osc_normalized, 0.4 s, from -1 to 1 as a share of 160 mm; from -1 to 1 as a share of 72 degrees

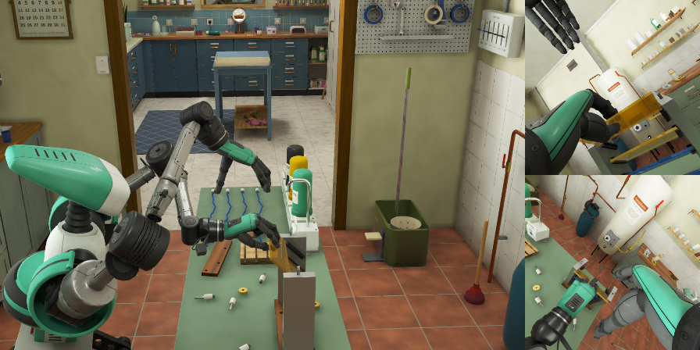R 484 -115 452, 0 0 -100, 100 0 0, 96, tips 15 -12 123, 21 106 124, 4 106 125, -13 107 122, -28 104 102. L 568 -104 273, 76 -13 -63, -63 11 -77, 1, tips 15 -39 124, 24 -54 126, 6 -55 125, -10 -43 56, -22 -42 51. Base. Camera 252 -1363 984, 21 91 -37, 97 -23 -1

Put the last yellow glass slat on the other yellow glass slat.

[0.000, 0.000, 0.000, 0.000, 0.000, 0.000, -1.00, 0.000, 0.000, 0.000, 0.000, 0.000, 0.000, 0.000, 0.000, 0.000, 0.000, 0.000, 0.000, 0.000, 0.000, 0.000, 0.035, -0.007, -0.036, 0.000, 0.000, 0.000, 1.00, 0.000, 0.000, 0.000, 0.000, 0.000, 0.000, 0.000, 0.000, 0.000, 0.000, 0.000, 0.000, 0.000, 0.000, 0.000, 0.000, 0.000, 0.000]
